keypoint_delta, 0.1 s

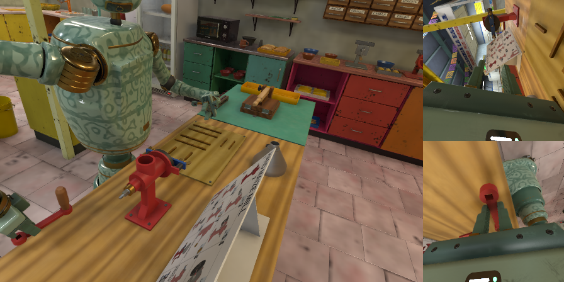R -413 564 424, 16 92 35, -83 -6 55, 18. L 19 470 1024, -17 0 -99, 38 92 -7, 34. Base. Camera 622, 5 51 86, 99 -10 0

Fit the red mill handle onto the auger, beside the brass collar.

R507487493490496516522495501 L500500500 B500500500
